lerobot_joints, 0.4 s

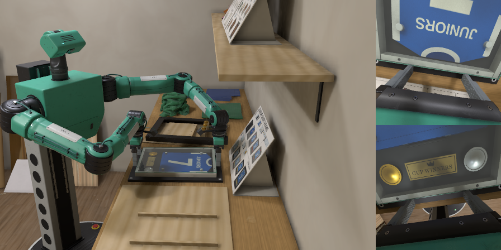R joints 72 -10 -91 103 74 -96 80, 317 188 40, -3 -1 -100, 54 -84 0, 110. L joints 91 54 -104 84 93 -77 -118, 646 400 43, -2 -1 -100, -54 84 0, 110. Torso joints 599. Base. Camera 1427 -986 831, -53 77 -36, 82 57 -1
{"right_j1.pos": 71.9, "right_j2.pos": -10.1, "right_j3.pos": -91.2, "right_j4.pos": 103.0, "right_j5.pos": 74.5, "right_j6.pos": -96.0, "right_j7.pos": 79.9, "right_grip.pos": 100, "left_j1.pos": 90.9, "left_j2.pos": 53.7, "left_j3.pos": -104.0, "left_j4.pos": 83.8, "left_j5.pos": 92.5, "left_j6.pos": -77.3, "left_j7.pos": -117.6, "left_grip.pos": 100, "t1.pos": 599.2, "forward.pos": 0.0, "left.pos": 0.0, "turn_left.pos": 0.0}

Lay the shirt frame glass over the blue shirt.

{"right_j1.pos": 72.8, "right_j2.pos": -10.1, "right_j3.pos": -91.8, "right_j4.pos": 102.7, "right_j5.pos": 73.7, "right_j6.pos": -94.6, "right_j7.pos": 79.7, "right_grip.pos": 100, "left_j1.pos": 90.4, "left_j2.pos": 53.6, "left_j3.pos": -103.8, "left_j4.pos": 84.0, "left_j5.pos": 93.8, "left_j6.pos": -77.8, "left_j7.pos": -118.1, "left_grip.pos": 100, "t1.pos": 598.8, "forward.pos": 0.0, "left.pos": 0.1, "turn_left.pos": 0.0}
